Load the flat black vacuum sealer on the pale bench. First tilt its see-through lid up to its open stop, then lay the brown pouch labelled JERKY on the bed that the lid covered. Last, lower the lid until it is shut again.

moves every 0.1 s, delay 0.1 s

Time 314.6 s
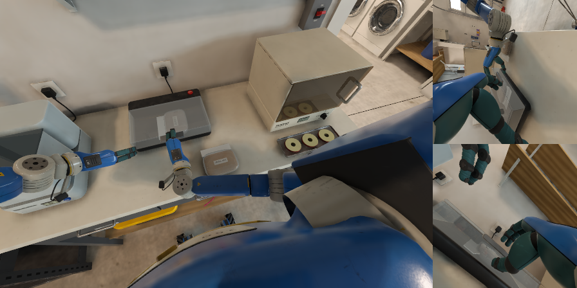C559 R457651345478558579484419556040t515519624i521574625m504573625e554624288 L408640322483578560404499473096t515523617i521384618m504383619e367547231

R511483465494500498500
R510477469492500498500
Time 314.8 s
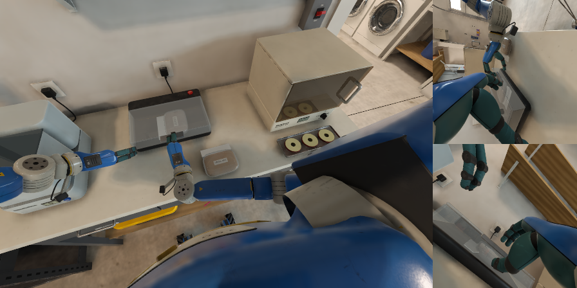C559 R458650340478559578484419556041t515518624i521574625m504574625e556625287 L408640322483578560404499474096t515523617i521384618m504383619e367548231

R508479478493500498500
R505485486495500499500
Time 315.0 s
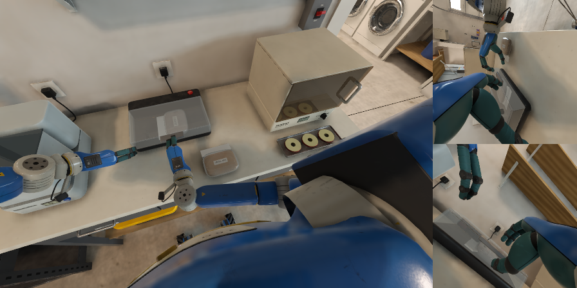C559 R460646333479563574483423561044t515517624i521576625m504576625e558626284 L408640322483578560404499474096t515523617i521384618m504383619e367548231

R502492494
hold
